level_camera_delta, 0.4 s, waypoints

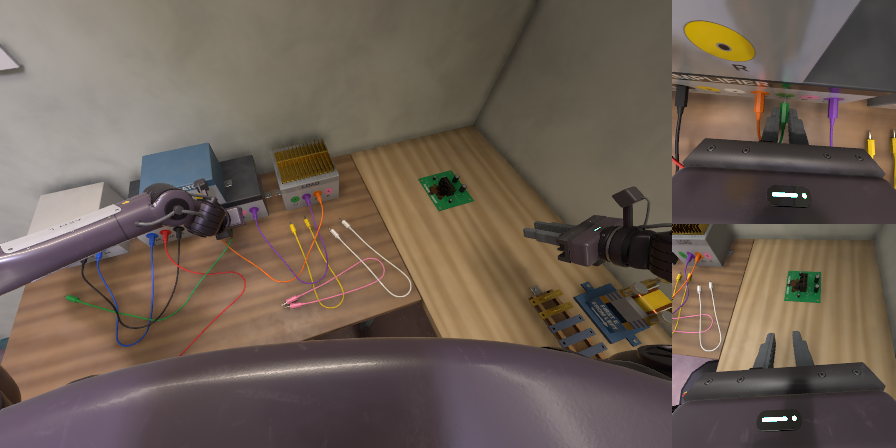R 434 490 288, -34 70 63, 88 0 48, 24. L -306 638 397, -15 87 47, 95 -1 31, 12. Base. Camera 1476, 0 85 53, 100 0 0

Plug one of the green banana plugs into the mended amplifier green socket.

R500500501500500500500 L497500508501500500488 B500500500
